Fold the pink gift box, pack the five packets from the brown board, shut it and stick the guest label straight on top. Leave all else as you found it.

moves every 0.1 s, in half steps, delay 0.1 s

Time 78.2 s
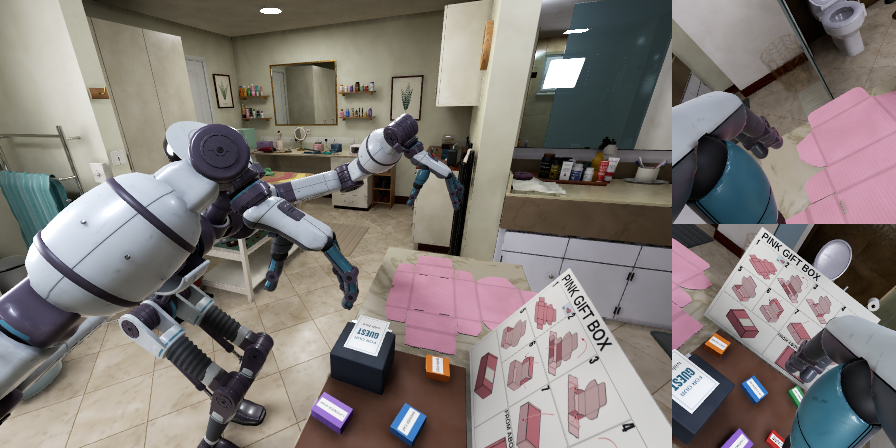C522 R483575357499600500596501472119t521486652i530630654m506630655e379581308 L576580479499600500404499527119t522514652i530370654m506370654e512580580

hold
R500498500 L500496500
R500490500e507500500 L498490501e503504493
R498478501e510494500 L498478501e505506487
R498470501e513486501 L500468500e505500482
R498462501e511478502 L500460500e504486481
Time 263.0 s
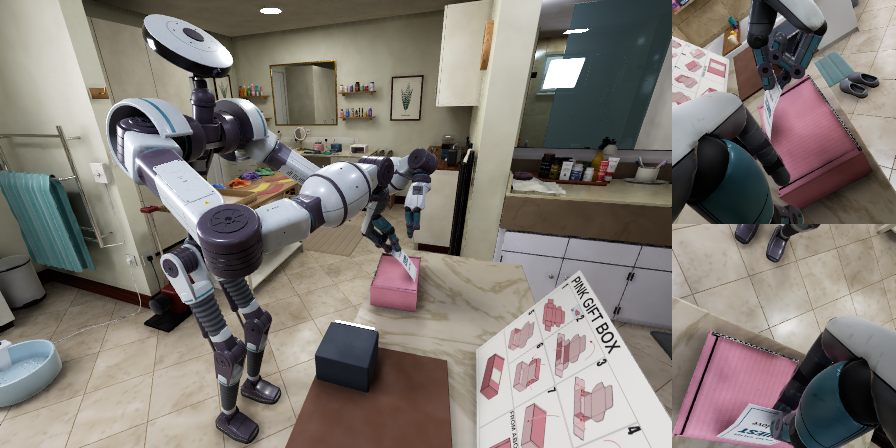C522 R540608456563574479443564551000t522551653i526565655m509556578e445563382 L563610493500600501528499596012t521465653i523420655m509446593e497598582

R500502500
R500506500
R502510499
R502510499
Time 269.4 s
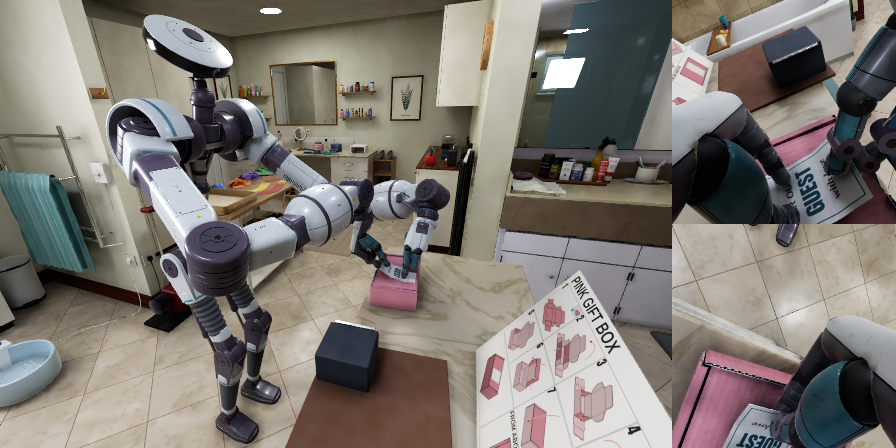C522 R533623458570567477449570549000t522550653i525565655m509556578e438571380 L549625452481598506528499596009t520463653i523421655m509446593e497600550

Li499497501
L497516502t505503502
hold
Rt503506498i501495498 L497516502501500502500t503504501
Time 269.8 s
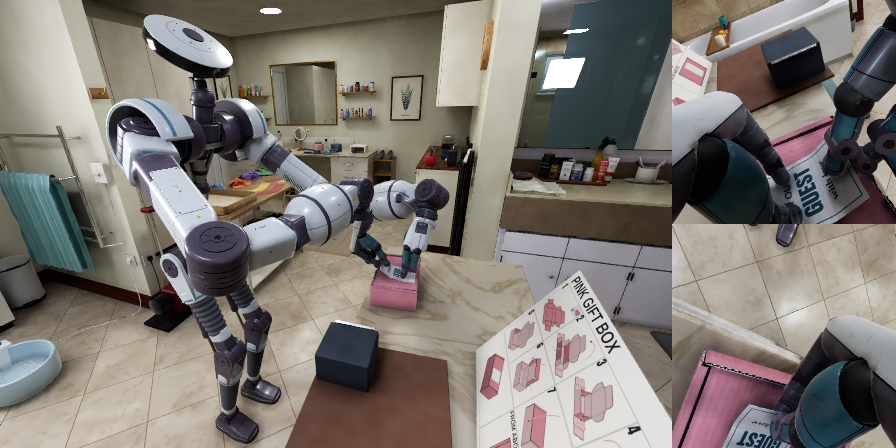C522 R533622458570567477449570549000t522550653i525565655m509556578e438571380 L549625452481598507528499596009t522462653i523420655m509446593e497600550

R504498499t499500500i499500500
R506496498t500499500i500501500 Lt503505501
R506494498 Li499496501
R504496499t501499500i500501500
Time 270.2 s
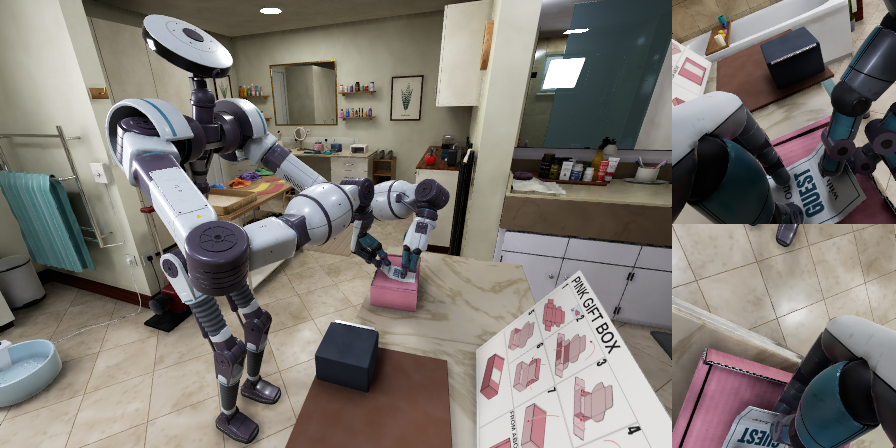C522 R533622458570567477449570549000t521549653i525567655m509556578e438570380 L549625452481598507528499596010t523463653i523421655m509446593e497600550

R504496499t501499500i500501500 Lt502505501
R506496498t501495500i499506500m500500501 Lt501505501
R507494500t500490500i498512500m500499507 Li499495500
Rt500492500i498513499m500499505
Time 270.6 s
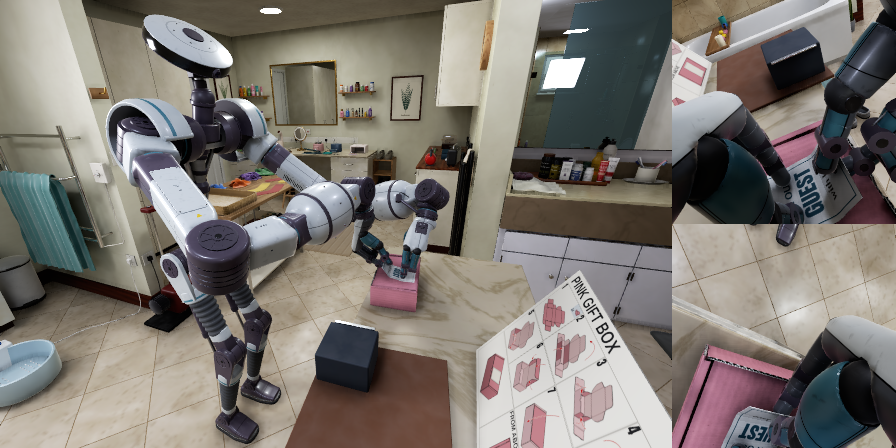C522 R534621458570567476449570549000t522543653i525571654m509555581e439570380 L548625452480598507528499596010t523464654i523421655m509446593e497600550

Ri498511499m500499508 Lt500505500
Rt500499500i499508500m500501505
Rm500501505 Li499496501
R495498503i499502501m500500503 Lt499498500i500499500
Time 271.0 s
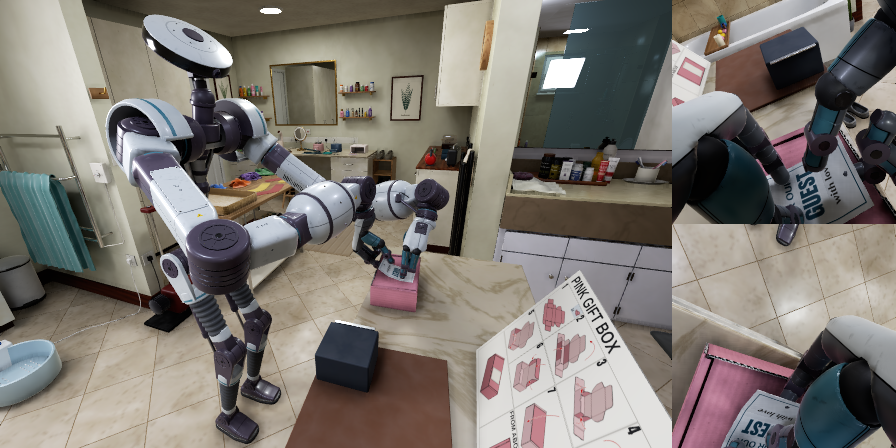C522 R534621458570567476449571549009t522539653i523582654m509555588e439570380 L548625452480598507528499596013t522465653i523419654m509446593e497600550

R483498507i499500501m500500503 Lt500492499i501505499m500500497
R471496510i499498501 Lt500488498i501509498m500501496
R463496513i500497500m500500502 Lm500500496
R462494512i500497500m500500502 L489514505m500500496
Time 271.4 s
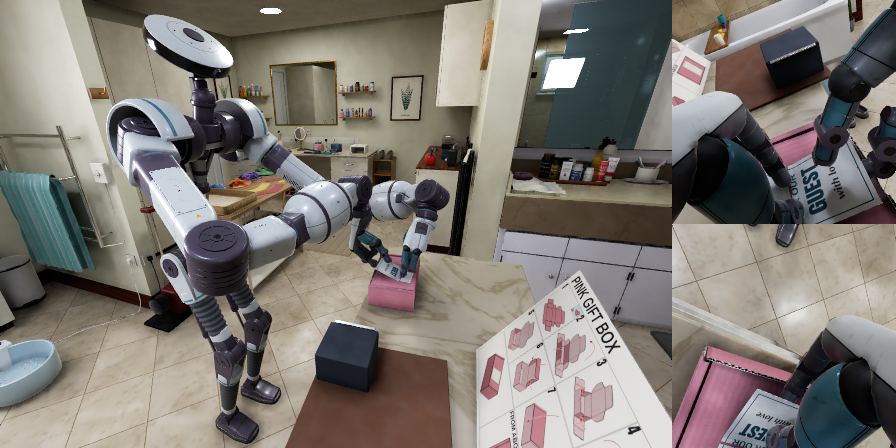C522 R531620459570567476449571549009t522539653i523581655m509555591e438570379 L548626453480598507528499596000t525456652i524426653m509446590e497600550

R464496511i500497500 L472512509t497502500i500499500m500500496
R452486511t499495500i499503499m500500501 L460512516t497505501i500497501m500500496
R432468510t499491500i498508499 L454512517t497507502i499495502m500500496
R426456488t500490500i499510499 L449512518t498508502i499495502m500499497
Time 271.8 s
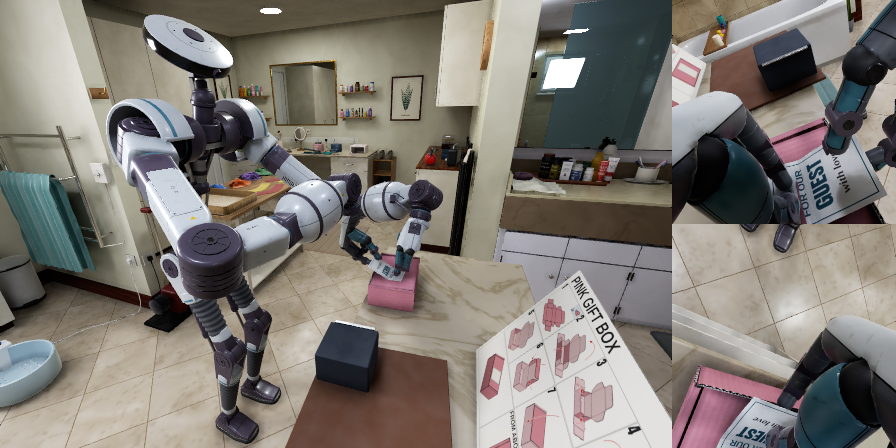C522 R520617461570567477449571549014t521535653i523583655m509555593e434570376 L542626455481598507528499596000t521454650i524427653m509446584e494604555

R436458449i499506500 L446512517t500508502i499495501m500499500
R449466416 L455502516i499496501m500500503
R456470404 L468484510t501505502m500501504
R459470402 L488462521i500498501m500501504
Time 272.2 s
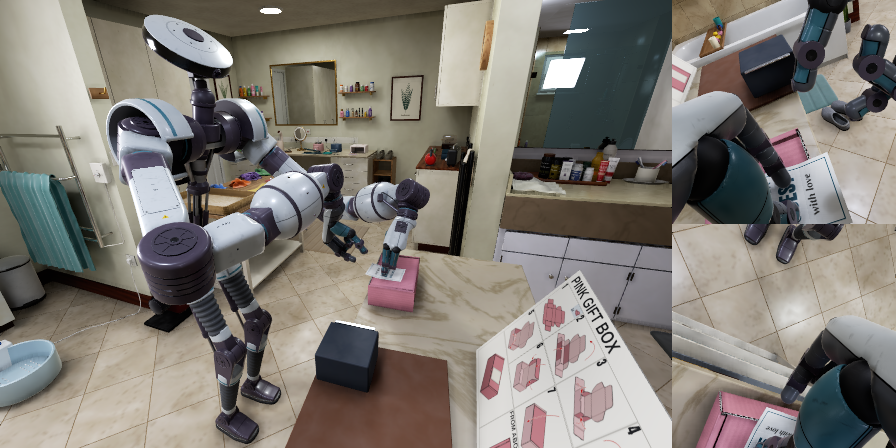C522 R509609449570567477449571549023t522528653i522589655m509555593e421565365 L533625457480598507528499596007t521461652i523422654m509446586e490609559

R459470405 L510442542t500503501i499497501m500500503
R466476426 L530446572m500500503
R481490462 L541456591i500499500m500500503e529464570
L548466605m500500503e528460583
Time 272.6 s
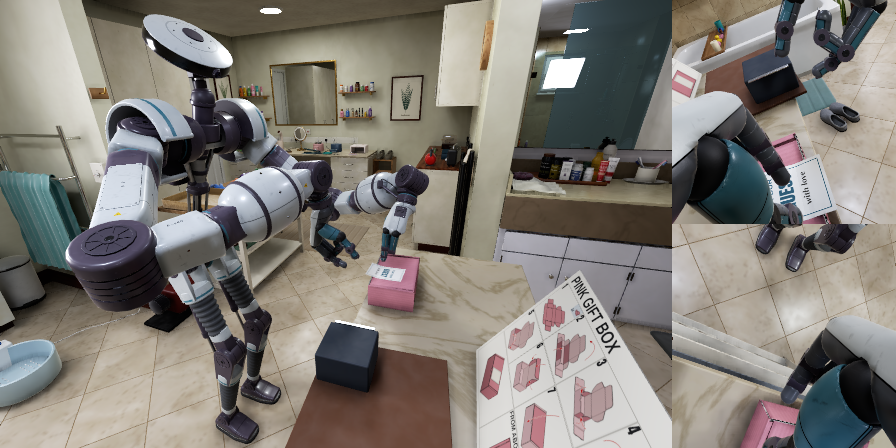C522 R502604434570567477449570549023t522528653i522589655m509555593e408559356 L537614469481598507528499596011t521464653i523419655m509446590e494604568

L552466610m500500503e529452594
Re502494499 L550466609e525448592
L548464608
L536472584
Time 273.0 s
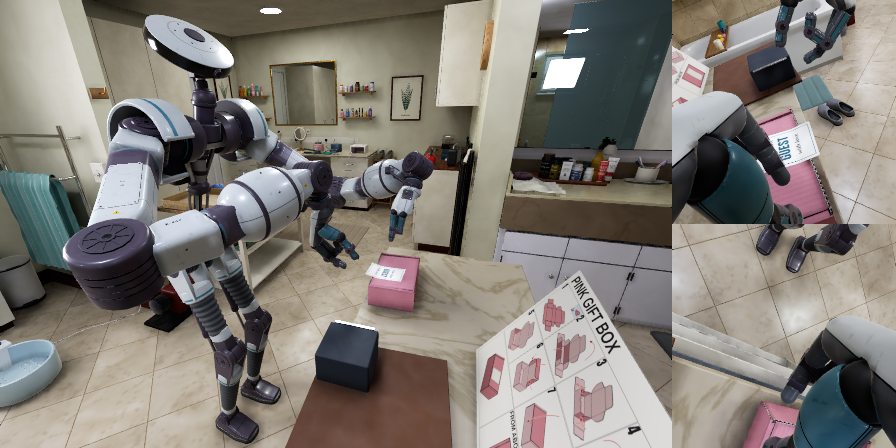C522 R503604434570567477449570549023t522528653i522589655m509555593e408559356 L546608488480598507528499596011t521464653i523420655m509446592e498597582

L518486544
hold
hold
hold
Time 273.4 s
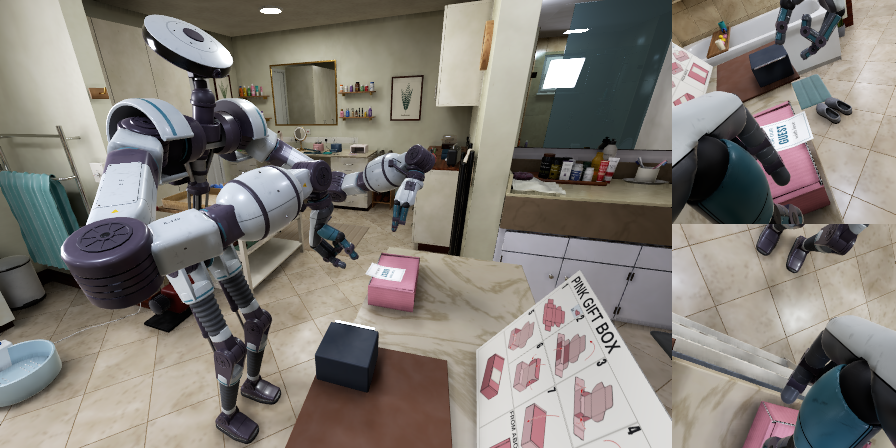C522 R502604434570567477449570549023t522528653i522589655m509555593e408559356 L550605497480598507528499596011t521464653i523420655m509446592e499593589

hold
hold
L498502501
L498502501
